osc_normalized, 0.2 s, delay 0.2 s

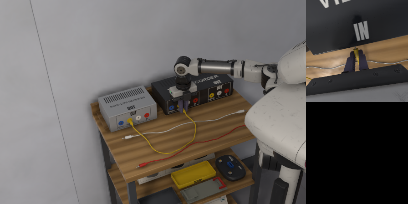R 787 -115 42, 1 0 -100, -30 -95 0, 11. Base. Camera -251 875 1143, 63 -50 -59, -65 -76 -5

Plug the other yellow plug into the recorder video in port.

[0.023, -0.007, 0.006, 0.000, 0.000, 0.007, 1.00, 0.000, 0.000, 0.000]
